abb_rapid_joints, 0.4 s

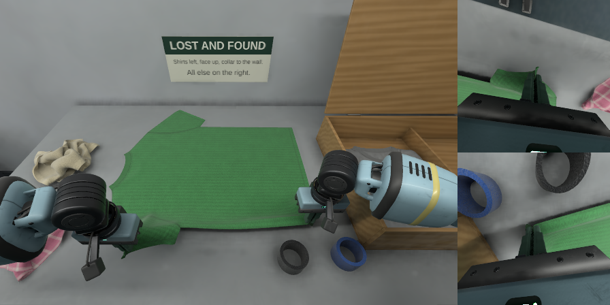R joints 77 49 -83 110 67 -83 61, 416 -228 55, 1 0 -100, 0 100 0, 3. L joints 68 59 -74 133 64 -90 71, 327 242 97, 3 1 -100, 0 100 1, 3. Torso joints 484. Base. Head 0 46. Camera 137 0 608, 70 0 -72, 0 -100 0
T_ROB_R: MoveAbsJ [76.5,48.6,-82.5,109.8,67.0,-82.6,61.2], vmax, fine, tool0;
T_ROB_R: g_MoveTo 3.3;
T_ROB_L: MoveAbsJ [68.2,58.9,-73.7,132.7,63.5,-90.5,71.0], vmax, fine, tool0;
T_ROB_L: g_MoveTo 3.5;
Set_torso [484.2];
Set_base [0.0,0.0,0.0];
Set_head [0.0,45.9];

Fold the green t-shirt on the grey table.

T_ROB_R: MoveAbsJ [80.1,47.4,-82.3,107.0,70.2,-83.9,59.2], vmax, fine, tool0;
T_ROB_R: g_MoveTo 1.4;
T_ROB_L: MoveAbsJ [75.8,56.5,-71.5,127.6,68.7,-92.9,67.6], vmax, fine, tool0;
T_ROB_L: g_MoveTo 0.7;
Set_head [0.0,45.8];
